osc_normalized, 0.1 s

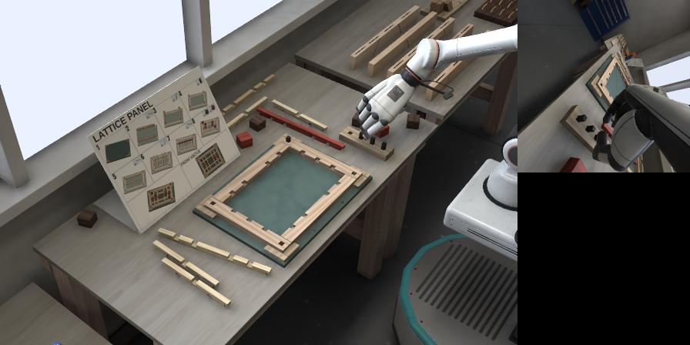R 475 148 53, 43 0 -90, 1 100 1, 9, tips 24 44 154, 25 89 157, 9 61 105, -14 57 94, -30 55 84. Base. Camera -255 1600 1318, 47 -58 -67, -78 -62 0

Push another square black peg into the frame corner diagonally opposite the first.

[0.001, -0.004, -0.048, 0.000, 0.000, 0.000, 0.86, 0.000, 0.000, 0.000, 0.000, 0.000, 0.000, 0.000, 0.000, 0.000, 0.000, 0.000, 0.000, 0.000, 0.000, 0.000, 0.000, 0.000, 0.000]
